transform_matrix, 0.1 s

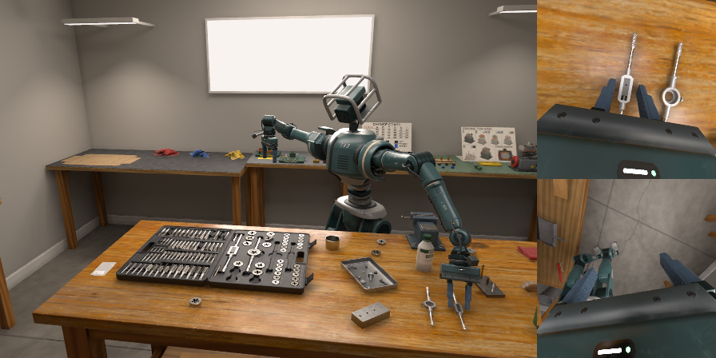R 301 -368 241, 0 1 -100, 0 -100 -1, 110. L 249 826 21, 37 38 -85, 73 -69 0, 38. Base. Camera 1254 1485 756, -43 -85 -29, -89 46 -1
right matrix: 1.000 0.000 0.000 0.301 0.000 -1.000 0.007 -0.368 0.000 -0.007 -1.000 0.241; gripper: 0.110
left matrix: 0.579 0.728 0.366 0.249 0.618 -0.685 0.385 0.826 0.531 0.004 -0.847 0.021; gripper: 0.038
base: 0.000 0.000 0.000

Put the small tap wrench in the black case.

left matrix: 0.579 0.728 0.366 0.249 0.618 -0.685 0.384 0.826 0.531 0.004 -0.847 0.021; gripper: 0.000
